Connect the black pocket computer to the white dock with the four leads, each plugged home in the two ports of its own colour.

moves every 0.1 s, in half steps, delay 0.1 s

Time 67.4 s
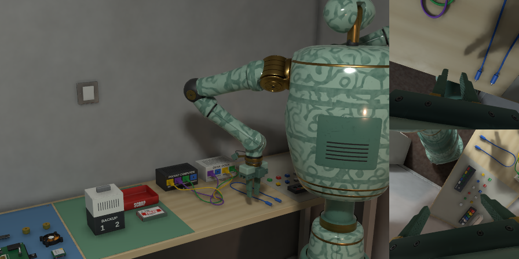C516 R632616703500600499404500527110e696536681 L554691664500600500581500558027e499588678

L518500492
hold
hold
hold
hold
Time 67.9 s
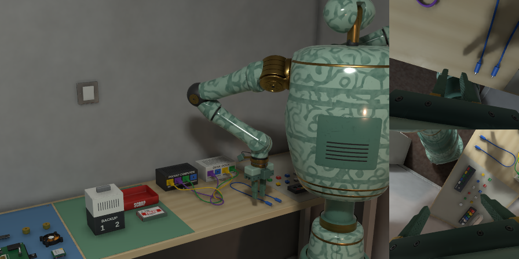C516 R632616703500600499404500527110e696536681 L557691662500600500582500557027e502593681

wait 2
L497498499
hold
L500500500
hold
L503500501
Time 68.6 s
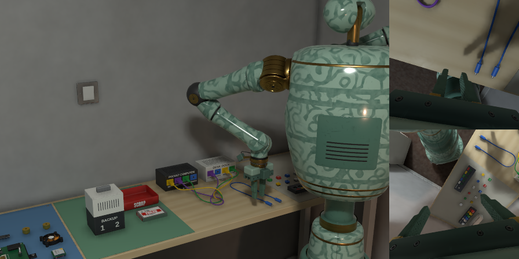C516 R632616703500600499404500527110e696536681 L557691662500600500582500557027e502593680

L512500512
L527504525500498500500
L543510542
L552520551500498500500
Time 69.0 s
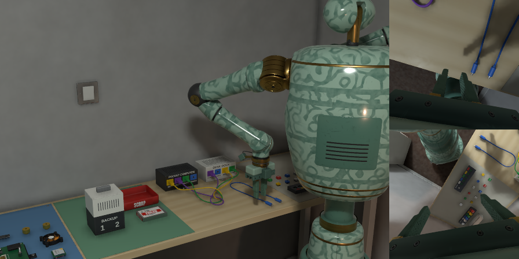C516 R632616703500600499404500527110e696536681 L559691664500600500582500557027e504594682

L543534542
L527544525502498499500
L511540510
L502532504
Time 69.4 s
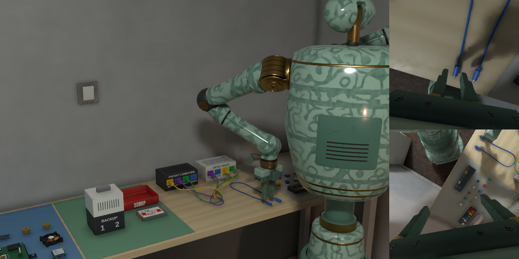C516 R632616703500600499404500527110e696536681 L569698674500600500581500558027e512601689

L500524500500500500500e514510507
L500520500
L500514500
L499508498
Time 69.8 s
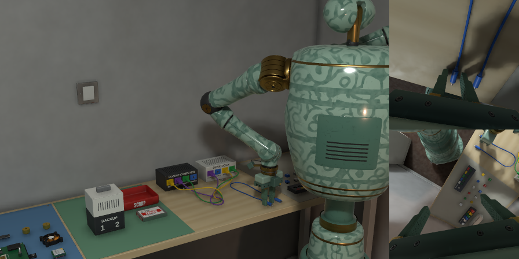C516 R632616703500600499404500527110e696536681 L569704674500600500581500559027e515604690

L499504498
hold
hold
L499504498500500500473
hold
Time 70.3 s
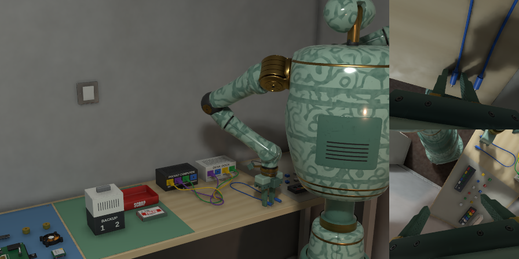C516 R632616703500600499404500527110e696536681 L569705674500600500581500559022e515604690

hold
hold
L502492499
L503468497
L500440500499486498500
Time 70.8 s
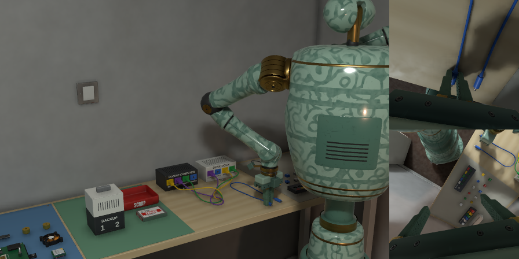C516 R632616703500600499404500527110e696536681 L569703674500600500581500559011e515604690

L493420508500460500500
L481426522500436500500
L469452538500418500500
L463478550497410499500
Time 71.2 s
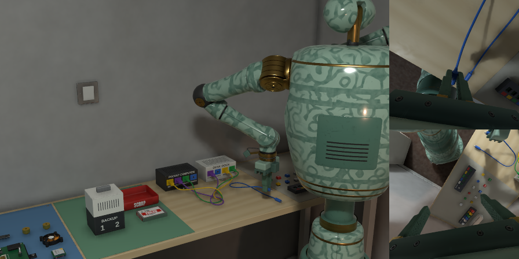C516 R632616703500600499404500527110e696536681 L566689677501600501557499582011e507595687

L459492556497408499500
L458498557500408500500
L457500555500410500500
L457502555500408500500
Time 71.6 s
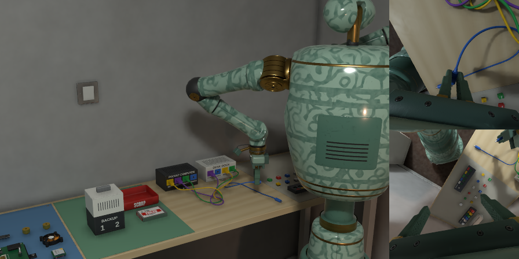C516 R632616703500600499404500527110e696536681 L558687689501600500493500600011e501588682

L458502557500408500500
L459502556500410500500
L458500557500410500500
L457502555501410502500
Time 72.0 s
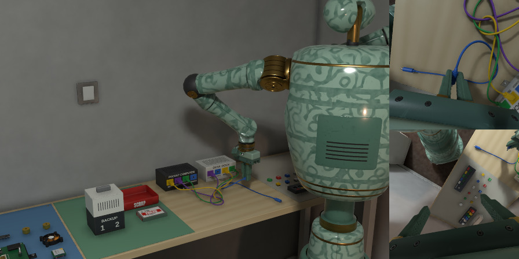C516 R632616703500600499404500527110e696536681 L548688701501600501432500573011e499584679

L457502555501408502500e500490504
L459502554500410500500
L458500557500410500500
L456502557500408500500
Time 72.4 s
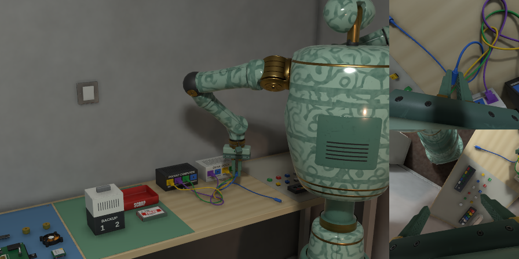C516 R632616703500600499404500527110e696536681 L540688711500600501403500523011e498583680

L453504561501410502500
L453512561501428502500
L457526561500456500500
L469534547500480500500
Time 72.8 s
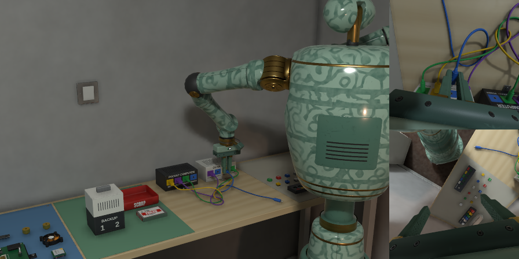C516 R632616703500600500404500527110e696536681 L529690725499600501410500457011e500584682

L481532531
L491520515
hold
L500500500
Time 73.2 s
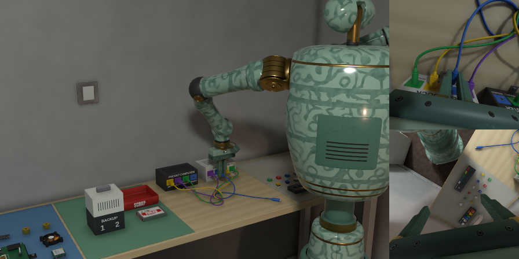C516 R632616703500600499404500527110e696536681 L525696731499600501412500452011e504589686

hold
hold
L499500503
L498500505501500502500
L497498508
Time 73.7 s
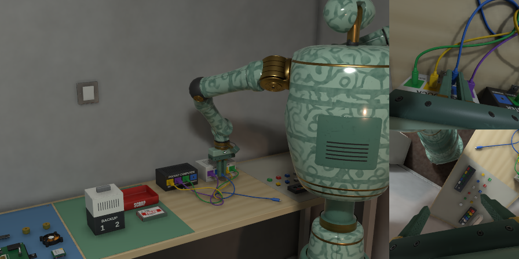C516 R632616703500600499404500527110e696536681 L525696732499600501412500452011e504589686

L496498511
L496498511
L495500509
L494500511
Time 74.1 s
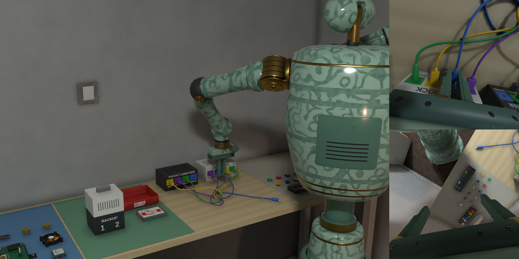C516 R632616703500600499404500527110e696536681 L524696734499600501412499452011e505589687

L492500512
L493500514
L490500518
L489500520
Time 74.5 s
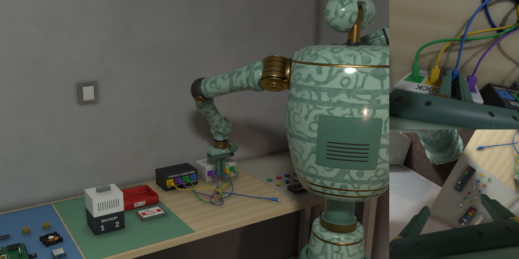C516 R632616703500600500404500527110e696536681 L524696734499600500412499452011e505590687

L490500518
hold
hold
L493500510
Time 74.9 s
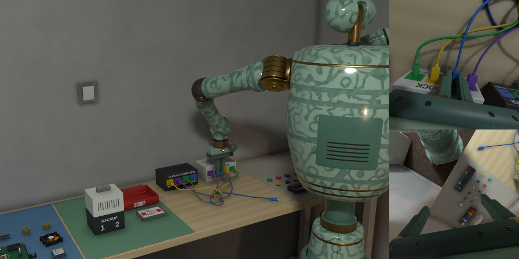C516 R632616703500600500404500527110e696536681 L524696735499600500412499452011e506590688

L496500506
L499500503
L500500500
L502500499
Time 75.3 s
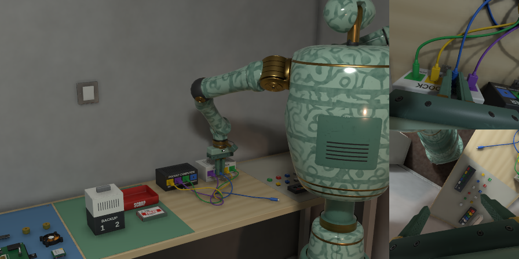C516 R632616703500600499404500527110e696536681 L524696735499600500412499452011e505590687

hold
hold
L502500499500500500510
hold
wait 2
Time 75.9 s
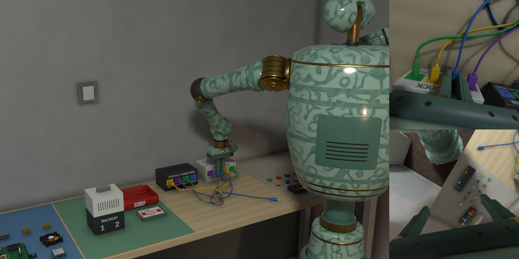C516 R632616703500600499404500527110e696536681 L524696735498600501412499452011e505590687

hold
hold
L499492498
L498474496
L509456487500506500505
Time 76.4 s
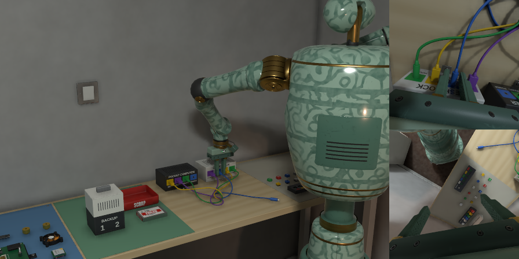C516 R632616703500600499404500527110e696536681 L524696735498600501412499452021e505590687

L536448468500524500500
L559454456500546500500
L566476452499570498500e494486496
L567496454499586498500
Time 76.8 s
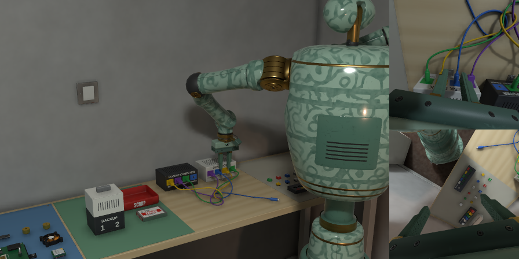C516 R632616703500600499404500527110e696536681 L530686730498600502405499468026e501584683

L564504458499590498500
L563506456500592500500
L563508456500592500500
L565508455500592500500
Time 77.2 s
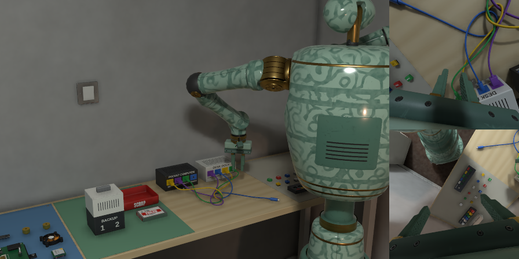C516 R632616703500600499404500527110e696536681 L543686722500600502403500524026e502585684

L565508455500590500500
L562506457500590500500e521516523
L562506457498592501500
L564506458498592501500
